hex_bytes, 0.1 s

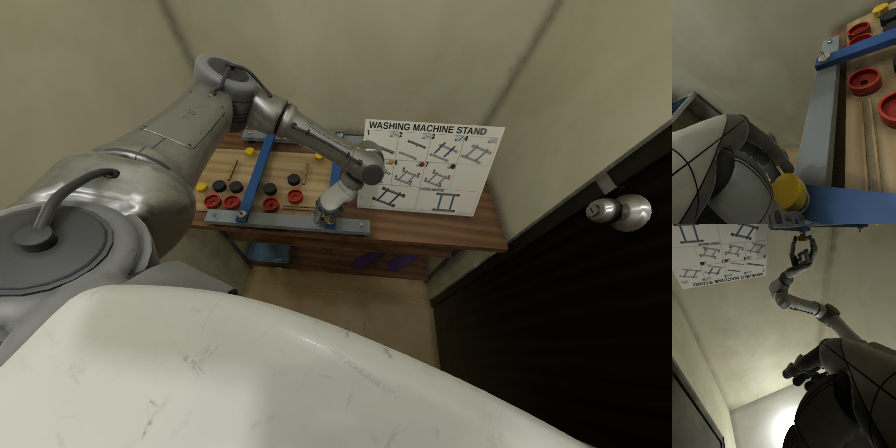R 280 526 -152, 50 -82 28, -60 -9 80, 104, tips 9 -10 133, 25 112 135, 7 113 135, -11 113 131. L -19 634 422, 0 100 0, 84 0 54, 39, tips 14 -23 134, 25 -78 136, 7 -78 135, -12 -47 60. Base. Camera 717, 0 85 53, 100 0 0

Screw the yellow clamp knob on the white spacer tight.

8008008008008008000008008008008008008008008008008008008007FE8058027F97FC5609ED800800800800800800800800800800807820800800800
